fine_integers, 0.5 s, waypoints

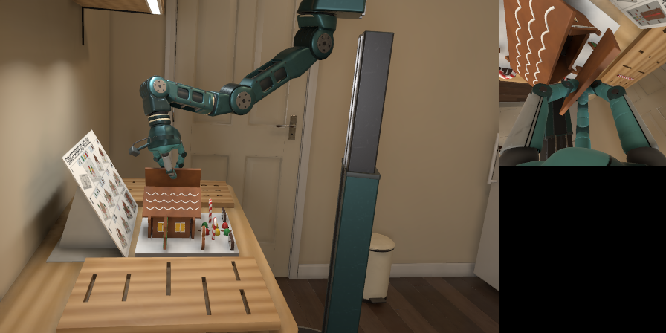R 446 321 189, -12 -45 -89, 27 -87 40, 3, tips 0 -16 152, 6 4 151, -6 4 151. Base. Camera 64 1557 513, 12 -97 -22, -99 -14 7
44569,32053,18906,26637,3334,-2557,331,0,-1554,15235,627,362,15064,-613,354,15098,0,0,0

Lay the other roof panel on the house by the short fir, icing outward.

44447,32021,18587,26757,3034,-2651,0,0,37,14447,-956,-528,13970,974,-539,13919,-1,-1,-1
